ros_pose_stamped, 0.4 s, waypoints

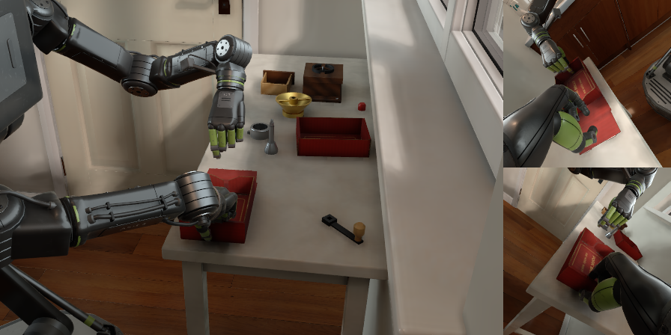R 495 -50 21, 1 20 -98, -2 98 20, 0, tips 16 39 123, 16 55 124, 7 46 62, -10 43 56, -22 42 51. L 466 188 64, -1 1 -100, -4 100 1, 10, tips 17 -29 120, 17 -65 119, 6 -44 70, -10 -40 62, -21 -39 56. Base. Camera 720 -895 663, -14 85 -50, 99 17 0
right_pose: {position: {x: 0.4954, y: -0.0503, z: 0.0209}, orientation: {x: -0.010, y: 0.995, z: 0.098, w: 0.004}}
right_gripper: {position: 0.0000}
right_thumb: {thumb_x: 0.0157, thumb_y: 0.0393, thumb_z: 0.1230}
right_index: {index_x: 0.0163, index_y: 0.0553, index_z: 0.1236}
right_middle: {middle_x: 0.0066, middle_y: 0.0457, middle_z: 0.0616}
right_ring: {ring_x: -0.0099, ring_y: 0.0428, ring_z: 0.0562}
right_little: {little_x: -0.0222, little_y: 0.0419, little_z: 0.0513}
left_pose: {position: {x: 0.4659, y: 0.1884, z: 0.0641}, orientation: {x: 0.018, y: -1.000, z: -0.004, w: 0.004}}
left_gripper: {position: 0.0100}
left_thumb: {thumb_x: 0.0165, thumb_y: -0.0290, thumb_z: 0.1205}
left_index: {index_x: 0.0168, index_y: -0.0645, index_z: 0.1187}
left_middle: {middle_x: 0.0060, middle_y: -0.0435, middle_z: 0.0701}
left_ring: {ring_x: -0.0098, ring_y: -0.0404, ring_z: 0.0625}
left_little: {little_x: -0.0207, little_y: -0.0391, little_z: 0.0560}
base: {forward: 0.0000, left: 0.0000, turn_left: 0.000}

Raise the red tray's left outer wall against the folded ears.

right_pose: {position: {x: 0.4934, y: -0.0515, z: 0.0101}, orientation: {x: -0.011, y: 0.995, z: 0.095, w: -0.002}}
right_thumb: {thumb_x: 0.0171, thumb_y: 0.0525, thumb_z: 0.1180}
right_index: {index_x: 0.0181, index_y: 0.0427, index_z: 0.1186}
right_middle: {middle_x: 0.0066, middle_y: 0.0452, middle_z: 0.0627}
right_ring: {ring_x: -0.0100, ring_y: 0.0430, ring_z: 0.0564}
right_little: {little_x: -0.0213, little_y: 0.0410, little_z: 0.0520}
left_pose: {position: {x: 0.4801, y: 0.2041, z: 0.0090}, orientation: {x: 0.018, y: -0.999, z: 0.034, w: 0.004}}
left_gripper: {position: 0.0313}
left_thumb: {thumb_x: 0.0159, thumb_y: -0.0156, thumb_z: 0.1087}
left_index: {index_x: 0.0161, index_y: -0.0776, index_z: 0.1078}
left_middle: {middle_x: 0.0060, middle_y: -0.0435, middle_z: 0.0743}
left_ring: {ring_x: -0.0098, ring_y: -0.0404, ring_z: 0.0662}
left_little: {little_x: -0.0209, little_y: -0.0391, little_z: 0.0600}
base: {forward: 0.0001, left: 0.0001, turn_left: 0.001}
